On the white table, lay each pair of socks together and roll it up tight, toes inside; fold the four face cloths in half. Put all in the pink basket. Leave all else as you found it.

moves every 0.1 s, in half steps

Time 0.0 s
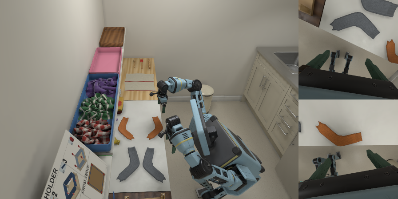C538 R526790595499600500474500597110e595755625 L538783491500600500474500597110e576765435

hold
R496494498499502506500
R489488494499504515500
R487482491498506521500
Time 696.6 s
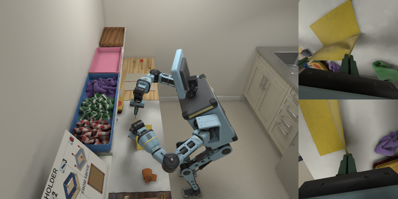C538 R472802588483598489401483500003e513757665 L472802527481589541444524421003e534774450

R463506501 L462508498e487498516
R470506500 L469508499e489494512
R479506500 L478504499
R489504499
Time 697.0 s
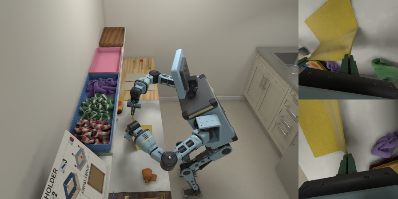C538 R467804587483598490401483500003e512758662 L466804527481589541444524421003e531773453

L498500499
hold
L500500500
hold
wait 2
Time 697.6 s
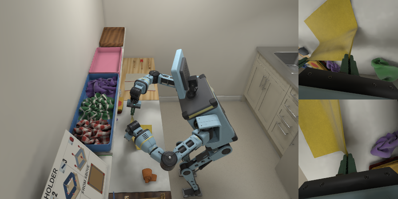C538 R467803587483598489401483500003e512758662 L466804527481589541444524421003e531773453

R508500502 L507500499500502500500
R515500501 L515500501499504502500
R523500499498500499500 L524500502498506504500
R530500500 L530500500498508504500
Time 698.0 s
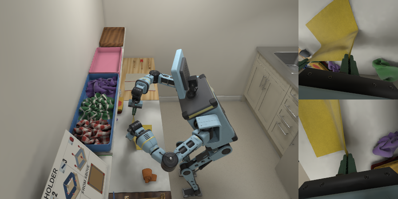C538 R470804587483598489401483500003e512758663 L470804527480589541440522423003e532774451

R531500501 L531500501499508502500
R531500501 L533500502499508502500
R531502501500502500500 L533502502498508504500
R531504501 L531504501498506504500
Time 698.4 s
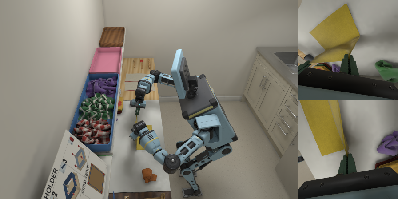C538 R477804588483598489401483501003e514759666 L476804527480589541436520426003e535774448

R530508500 L530506500498506504500
R530512500e507498513 L529510502498506504500
R527514501 L527512501498506504500
R527514501 L527514501498506504500
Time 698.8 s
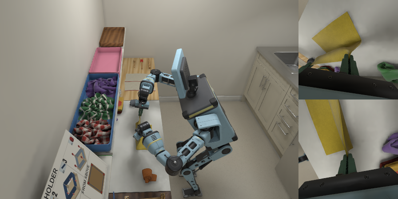C538 R483806588483598489401483501003e515759668 L482806527479589540432517429003e538775445

R529518502 L528518499498506504500
R527516501 L527516501500504504500
R527516501 L527514501500504504500
R527516501 L527516501498506504500
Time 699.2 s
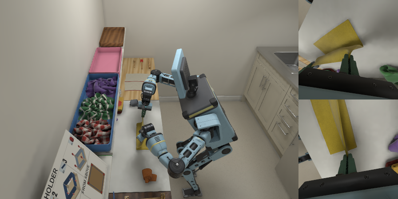C538 R489810588483598489401483501003e516761670 L488810528478589540429514431003e542776443

R523518499499500502500 L525518500498506504500
R521522500500500504500 L522520501499506506500
R522524501500500504500 L522522501499504506500
R521522500500500504500 L521522500498504504500
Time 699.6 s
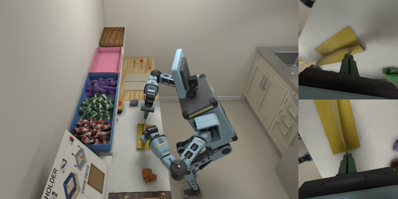C538 R494815588480597488402480501003e517763672 L493814528476588540426510433003e545778440

R518522501502500505500 L521522500498506504500
R518524501502502505500 L521524500498506504500
R521524500499502506500 L521524500499506506500
R518524501499500506500 L518524501499504506500
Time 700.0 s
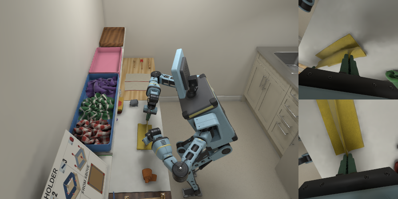C538 R498820588476596488403476502003e517766672 L498819528474588540423506436003e548780439

R515526501 L518524501498504504500
R515528501e500508500 L516526500
R513528500 L515528501e507508495
R512526499 L513526500
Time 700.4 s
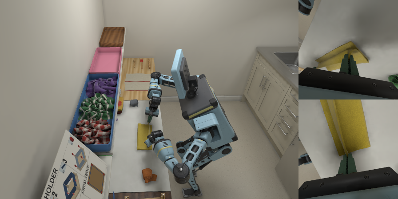C538 R501826588475596488403475502003e517769673 L501825528474588540422505437003e550782438

R509522500 L511520501
R506516501 L509516500
R504508500 L503508499
hold
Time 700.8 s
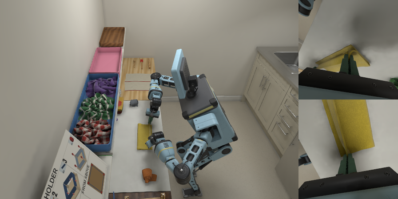C538 R503829588475596488403475502003e518771673 L502828528474588539422505437003e551783437

R500500500
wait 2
R496496500 L496496500
R491492500 L488490501
R488486501 L484484500
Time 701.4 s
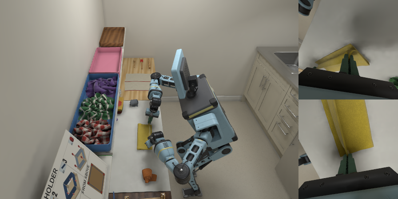C538 R502828588475596488403475502003e517770673 L501827528474588539422505437003e551783438

R487484500 L481482501
R485484499502500501500 L478482499
R485484499 L478482499502500501500
R487486500 L479482500
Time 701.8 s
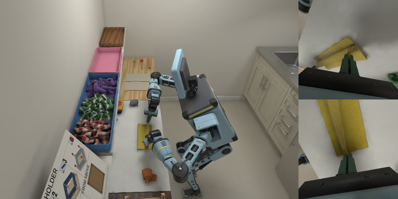C538 R499824588475596489403475502003e517768672 L497823528474588540422506437003e548782439

R491490500 L484486500
L491494500
R503504499 L496502500
R509512500 L504512500
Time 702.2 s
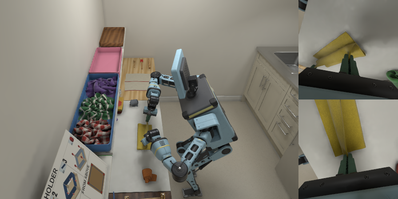C538 R498823588475596489403475502003e517768672 L494821528474588540422506437003e547781439

R512516499 L511518501
R513516500 L515522501
R513516500 L516524500
R511514501 L513518500
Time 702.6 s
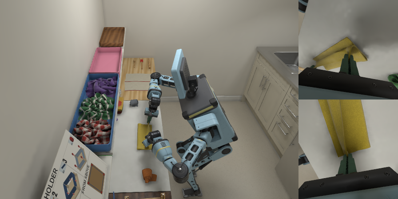C538 R500827588475596489403475502003e517770672 L497826528474588540422506437003e549783439

R506510501 L509512500
R504506500 L504508500
hold
R500500500
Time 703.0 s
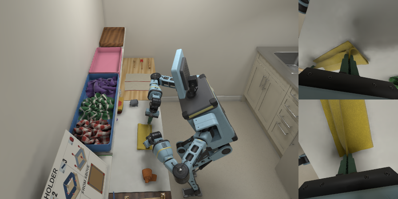C538 R502828588475596489403475501003e517771672 L498828528474588540422506437003e550784438

hold
R500500500500500500509 L500500500500498500510
R500500500 L500500500500498500509
hold
hold
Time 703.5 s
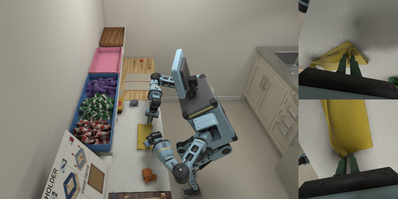C538 R502828588475596489403475501012e517771672 L498828528474588540423506437012e550784438

hold
hold
hold
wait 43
R500500500500500500510 L500498500500500500510
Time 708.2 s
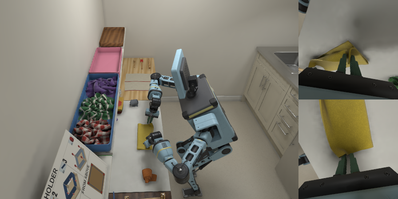C538 R502828588475596489403475501012e517771672 L498828528474588540423506437012e550784438

R500496500 L500496500
R500492500500500500520 L500494500500500500512
R500484500 L500486500
R500476500500500500504 L500474500500500500504
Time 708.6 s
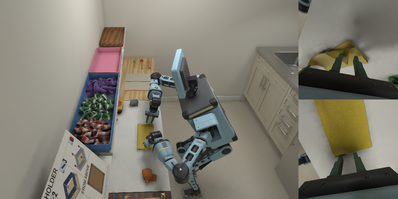C538 R502826588475596489403475501032e517770672 L498826528474588540423506437032e550783438

R500466500 L500464500
R500462500 L500462500
R498472499 L500474500
hold
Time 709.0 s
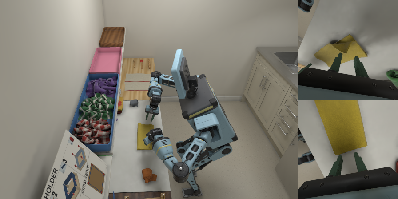C538 R501819588475596489403475502036e517766672 L498819528474588540423506437036e549781438

R500500500
L498500499
hold
hold
R498500499 L497500501499494497500
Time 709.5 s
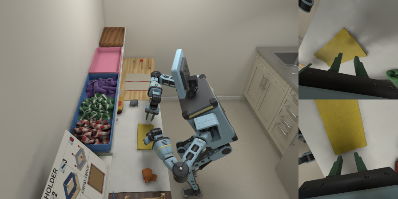C538 R501819588475596489403475502036e517766672 L498819528474588540423506437036e549781438

R496500498501500498500 L497500501501486494500
R495500497 L497498501501478489500
R494498494502500496500 L497498501500472487500
R494498494502498496500 L496498503500470487500e483494511
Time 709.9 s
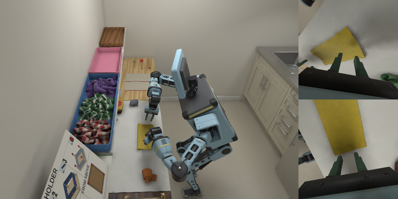C538 R501819588476597490403476501036e516766671 L498818528474589537434511426036e547781440

R493498496502498496500e496488495 L496500503500470487500
R493500496502500496500e496488495 L496500503500470487500
R493500496502500496500e496496491 L497500501500470487500
R495500497500500496500 L497500501500468487500
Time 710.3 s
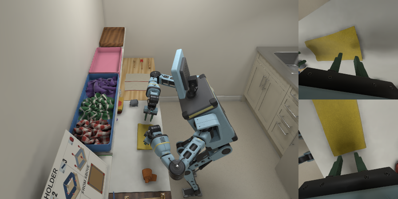C538 R499819587479597491402479500036e515765669 L497818529475592532454518413036e543780442

R496498495500498496503 L496498503500468487500
R493500496502498496500 L496498503502470488500
R493500496502500496500 L497498501502470488500
R494498494502500496500 L497500501500470487500
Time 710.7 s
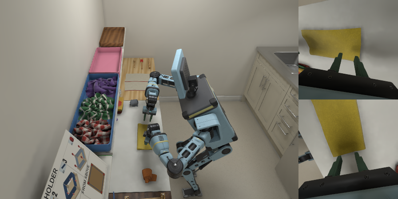C538 R498819586482598492402482499039e515765668 L496818529477594527478522405036e540780445

R494498494502500496500 L496498503500470487503
R493500496502498496500 L496498503500470487500
R493500496502498496500 L496498503500470487500
R493498496502500496500 L497498501500470487500
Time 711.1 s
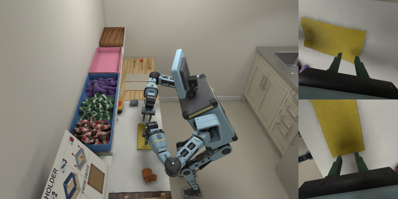C538 R496819585485599493401485498039e514764666 L495818529481595523503524403039e537780448

R495498497502500496500 L499498502502470488500
R495500497500500496500 L498500504502470488500
R494502494500498496500 L498500504501470485500
R494504494502498496500 L496500503500470487500
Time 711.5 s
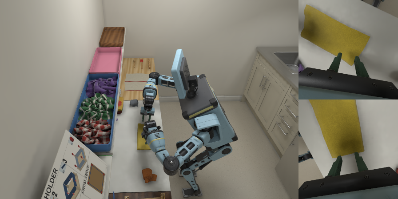C538 R495819584488599494401488498039e513765664 L495818530486597521527524407039e535781450

R495504497 L496502503499468488500
R495504497501500498500 L497504501498468490500
R495504497502500496500 L496504503497468494500
R496506495502500496500 L495506502497468494500
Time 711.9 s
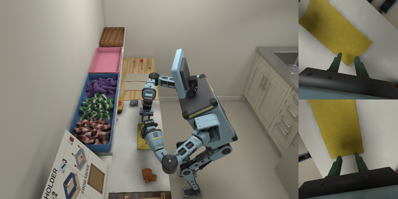C538 R494820583490599495401490497039e512765663 L494818531489598517550521416039e533781453

R496506495502500496500 L495508502498468495500
R495506497 L496508503498468495500e491494509
R495506497501500498500 L497506501497468494500e490496510
R495506497502498496500 L496506503497468494500
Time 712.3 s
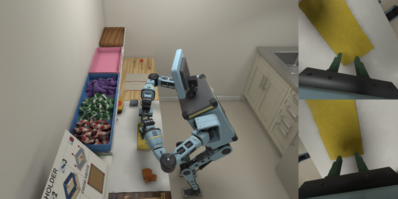C538 R493821582492600496400492497039e511766661 L493820531489599513570517431039e531781455

R495504497 L496508503497468494500
R496504495501500498500 L496508503497468494500
R496506495502500496500 L496508500496466495500
R495506497 L496508500496468495500
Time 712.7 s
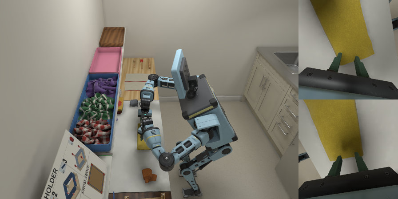C538 R492822582495600498400494496039e511766659 L493821531491599508586512450039e529782458

R495506497501500498500 L496506503497468494500
R495506497501500498500 L498506504497468494500
R495504497500500496500 L496508503497468494500
R496504495500498496500 L496508503497468494500
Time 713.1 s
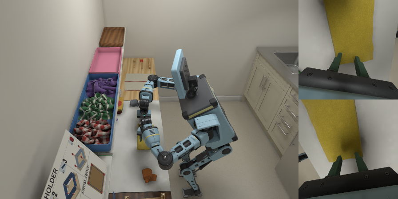C538 R491823581497600498400497496039e510767658 L492823532494600504596506472039e527784461

R496506495502498496500 L496506503497466494500
R495506497 L496506503497468494500
R495504497501500498500 L496506503497470494500
R495504497501500498500 L499506502497476496500
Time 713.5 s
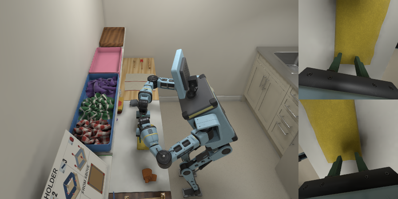C538 R489824580499600499400499495039e510768656 L491824532499600501600501496039e526785464

R496504498501500498500 L499504502499482497500
hold
L500500500500498500500
hold
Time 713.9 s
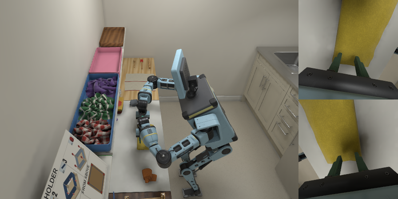C538 R489825580500600500400500495039e510768655 L491825532500600500600500504039e526785465

hold
R500502500 L500502500
R500504500 L500506500
R500508500 L498510499
R498510499 L498512499
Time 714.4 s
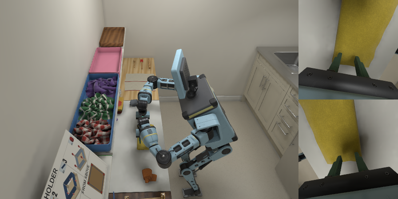C538 R489826580500600500400500495039e510768655 L491826532500600500600500504039e526786465

R498510499 L498512499e500498500
R500510500 L498512499500498500500
R500510500 L500512500
R497510501 L499512502
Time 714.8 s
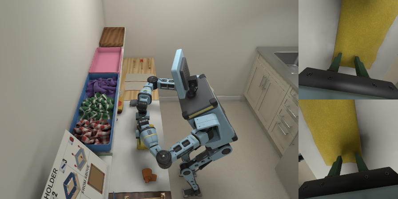C538 R489828580500600500400500495039e510769655 L491829532500600500600500505039e526786465

R497508501 L494508499
R498508499 L489504499
R494506499 L488500501
R491502500 L488498501
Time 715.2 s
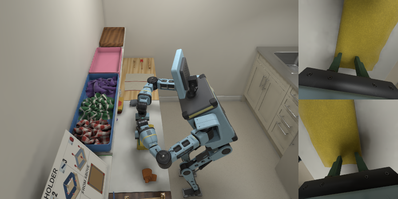C538 R488830580500600500400500495039e510770655 L489830532500600500600500505039e526787465

R489500499 L487500500
R489500499 L487500500
R489500499 L489500499
R491500500 L489500499
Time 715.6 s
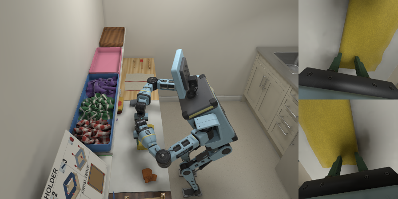C538 R486830580500600500400500495039e509770654 L486830532500600500600500505039e525786466

R493500501 L491500500
R495500502 L493500501
hold
R498500499
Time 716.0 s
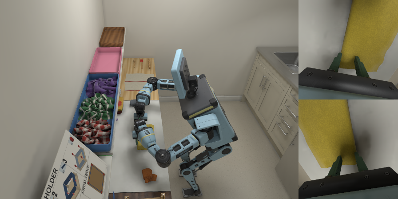C538 R484830580500600500400500495039e509770654 L485830532500600500600500505039e525786467

L500500500
hold
R502498501500502500500 L500498500
R504490502501506498500 L503490499500494500500
R506480501501512498497e500484504 L507480499500488500497
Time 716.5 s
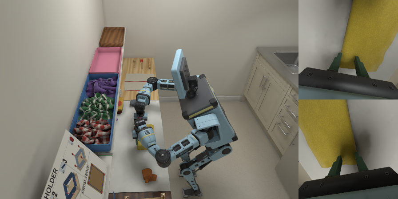C538 R485829580500600500400500497039e509770654 L485829532500600500600500507039e525786467

R511472501500520500500e501480507 L512472499500480500500
R514470503500526500500 L514470499498474499500e498476492
R516476504500530500500 L517476498498470499500e498468487
R519484503501532498500 L519486499500468500500e501482489
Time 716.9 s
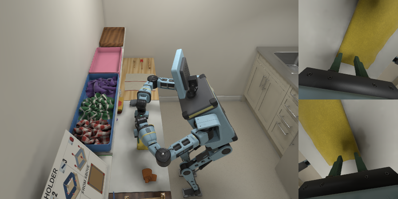C538 R488823580500600500401500516036e509767655 L488823532500600499597500525036e525781465

R520492501501534498500 L521494500501466498500e505498491
R520498501500536500500 L522498501501464498500
R521502502500536500500 L523502499500464500500
R522502501501536498500 L523504499500464500500
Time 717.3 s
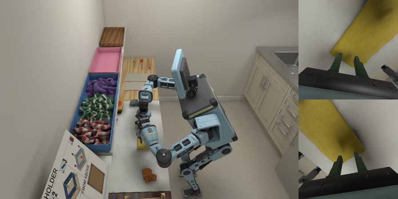C538 R492822581500600500409500541036e510767657 L493822532500600500587500549036e526782463

R521502500501536498500 L522502501500464500500
R521504500500536500500 L522502501498466499500e502492492
R521504502500536500500 L522502501498466499500e499478488
R521504502501534498500 L522502501500464500500
